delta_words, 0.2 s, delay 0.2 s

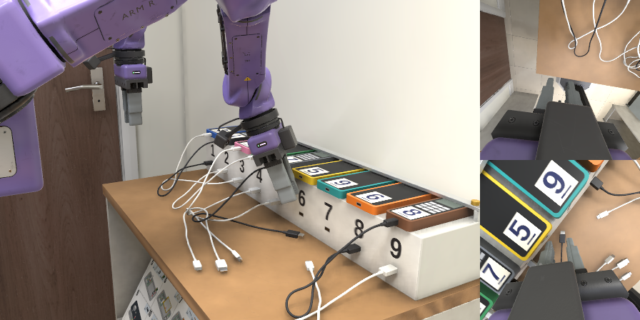R 88 302 844, 37 92 -9, -24 0 -97, 26. L -243 214 1098, 0 100 0, 47 0 -88, 26. Base. Camera 387, 0 27 96, 100 0 0

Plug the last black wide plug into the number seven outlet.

R down 3 near 3 cw 2 L right 0 tipaway 0
